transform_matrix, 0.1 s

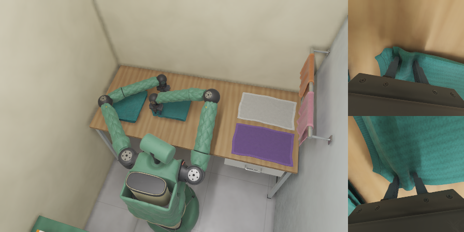R 597 221 841, 0 0 -100, -1 -100 0, 37. L 799 219 841, 0 0 -100, 0 -100 0, 37. Base. Camera -493 -424 2698, 49 23 -84, 27 -96 -10
right matrix: 1.000 -0.006 0.001 0.597 -0.006 -1.000 0.005 0.221 0.001 -0.005 -1.000 0.841; gripper: 0.037
left matrix: 1.000 -0.004 0.000 0.799 -0.004 -1.000 -0.001 0.219 0.000 0.001 -1.000 0.841; gripper: 0.037
base: 0.000 0.000 0.000

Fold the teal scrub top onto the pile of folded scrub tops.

right matrix: 1.000 -0.006 0.000 0.596 -0.006 -1.000 0.003 0.216 0.000 -0.003 -1.000 0.839; gripper: 0.031
left matrix: 1.000 -0.005 0.000 0.799 -0.005 -1.000 0.000 0.216 0.000 0.000 -1.000 0.839; gripper: 0.031
